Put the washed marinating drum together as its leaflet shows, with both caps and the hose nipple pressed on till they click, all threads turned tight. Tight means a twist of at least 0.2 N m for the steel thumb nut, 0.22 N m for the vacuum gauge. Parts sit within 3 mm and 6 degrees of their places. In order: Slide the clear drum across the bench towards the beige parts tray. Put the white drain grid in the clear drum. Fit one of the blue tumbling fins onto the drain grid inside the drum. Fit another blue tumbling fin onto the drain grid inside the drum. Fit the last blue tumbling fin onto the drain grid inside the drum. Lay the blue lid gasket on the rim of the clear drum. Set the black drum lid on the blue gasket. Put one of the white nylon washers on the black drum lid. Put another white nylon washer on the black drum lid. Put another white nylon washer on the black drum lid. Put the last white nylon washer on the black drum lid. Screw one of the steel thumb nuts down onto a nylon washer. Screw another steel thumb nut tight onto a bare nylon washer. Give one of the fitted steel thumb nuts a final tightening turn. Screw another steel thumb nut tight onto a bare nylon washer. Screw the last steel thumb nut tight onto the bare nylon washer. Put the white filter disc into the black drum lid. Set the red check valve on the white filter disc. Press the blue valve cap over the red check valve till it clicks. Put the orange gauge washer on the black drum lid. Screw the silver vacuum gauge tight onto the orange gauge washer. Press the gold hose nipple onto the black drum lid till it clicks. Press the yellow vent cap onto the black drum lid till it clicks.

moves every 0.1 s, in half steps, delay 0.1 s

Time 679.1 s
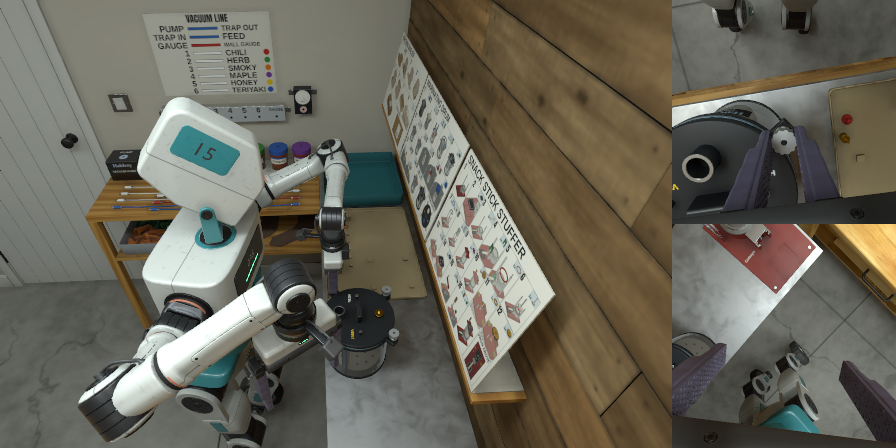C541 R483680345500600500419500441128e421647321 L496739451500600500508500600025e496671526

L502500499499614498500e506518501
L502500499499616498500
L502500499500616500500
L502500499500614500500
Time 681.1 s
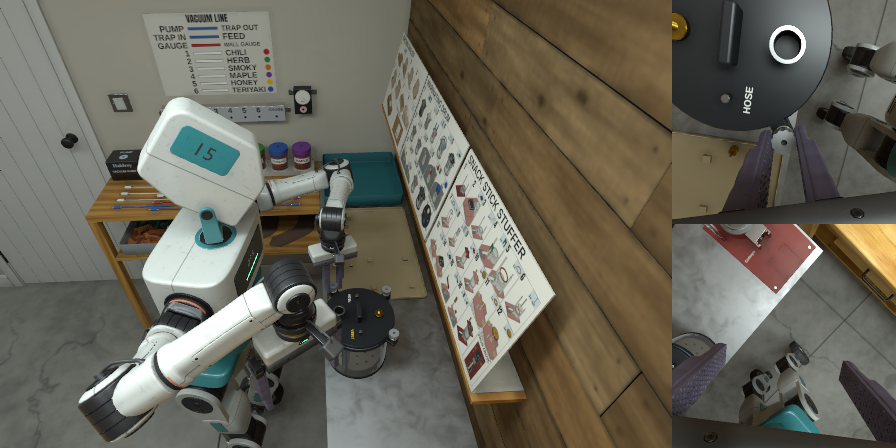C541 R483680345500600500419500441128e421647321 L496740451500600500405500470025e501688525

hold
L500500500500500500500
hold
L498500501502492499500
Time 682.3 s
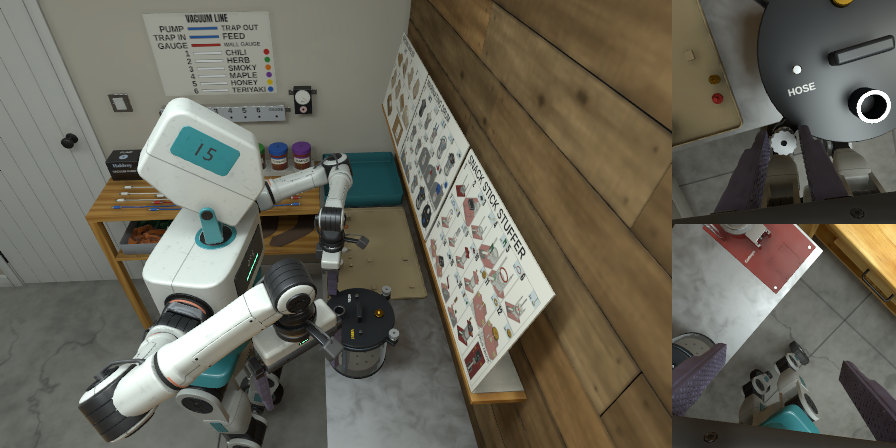C541 R483680345500600500419500441128e421648321 L496740451500600500502500400033e500683526

L500500500500388500500e495478503
L500500500498388501500
L500500500498388501500
L500500500500388500500
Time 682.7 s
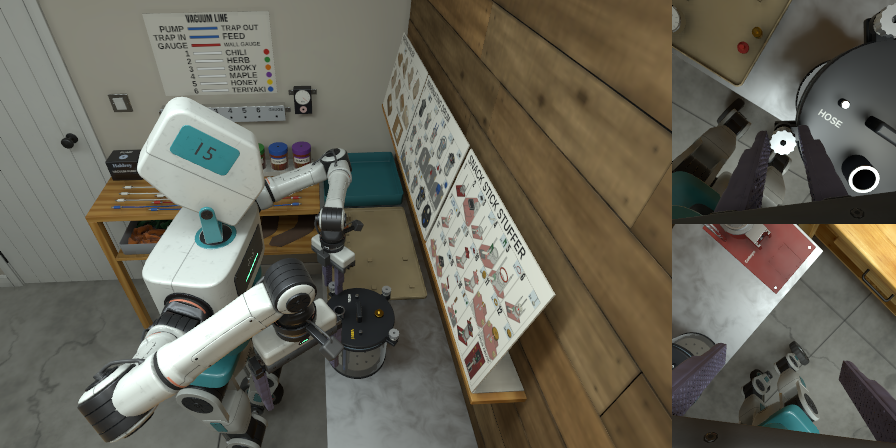C541 R483680345500600500419500441128e421647321 L496740451500600500577500436033e499679526

L500500500500388500500e492476503
L498500501500388500500
L500500500500388500500
L500500500500388500500
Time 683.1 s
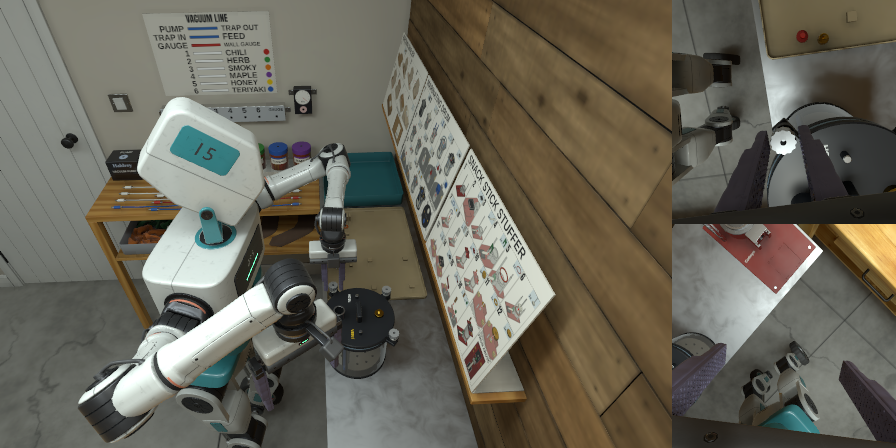C541 R483680345500600500419500441128e421647321 L496740451500600500599500517033e497675526

L500500500500388500500
L500500500500388500500e490474502
L499500498500388500500
L500498500500388500500
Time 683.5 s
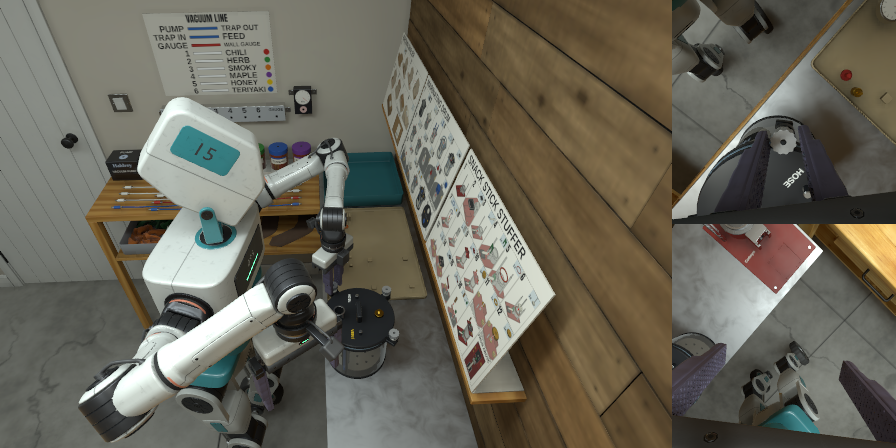C541 R483680345500600500419500441128e421647321 L496740451499600500552500586033e496671527

L500498500500388500500
L500500500500388500500
L500500500500388500500e488470496
L500500500500388500500
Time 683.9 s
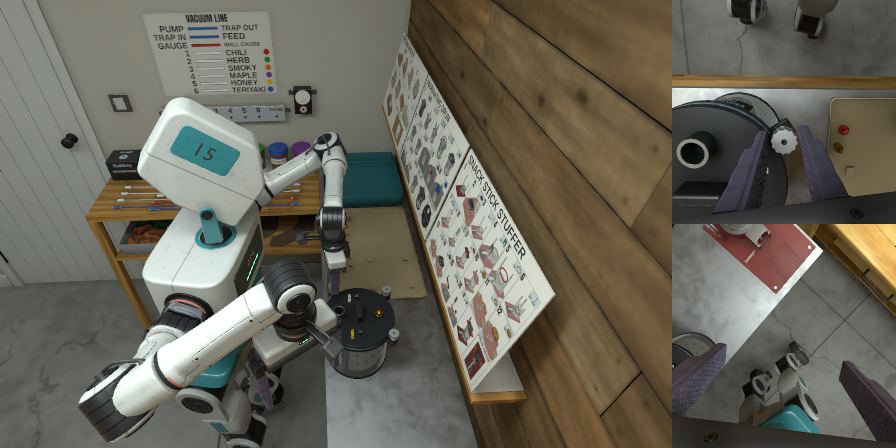C541 R483680345500600500419500441128e421647321 L496740451500600500469500595033e494666526

L500500500500388500500
L500500500502396499487
L500500500500434500500
hold
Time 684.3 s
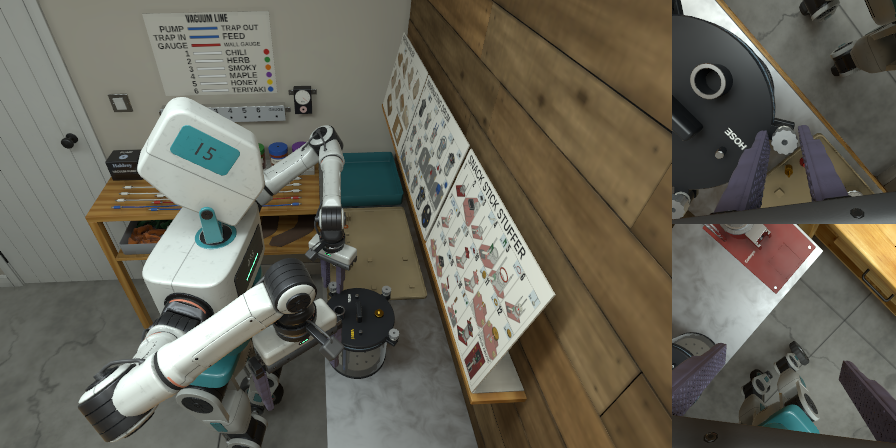C541 R483680345500600500419500441128e421647321 L496740451501600500411501545033e491660525

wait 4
L502500499500500500494
hold
hold
L502500499500548500500
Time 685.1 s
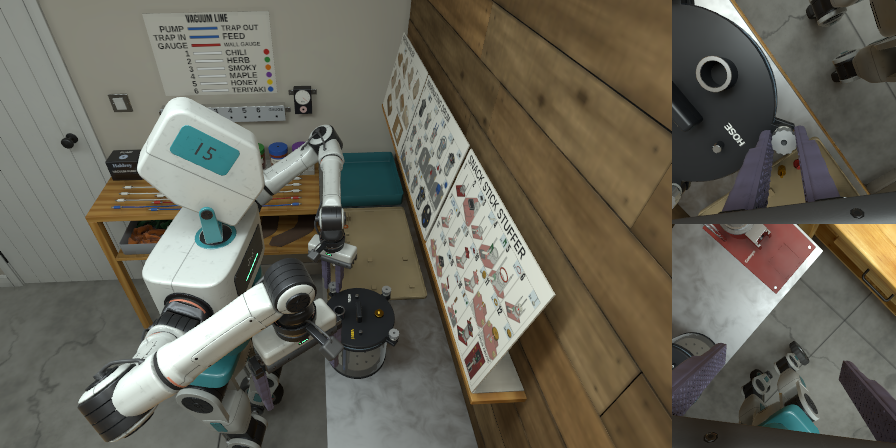C541 R483680345500600500419500441128e421647321 L496740451500600499409500541025e491659526

L502500499500596500500
L502500499500612500500e511522502
L502500499500612500500
L502500499500612500500
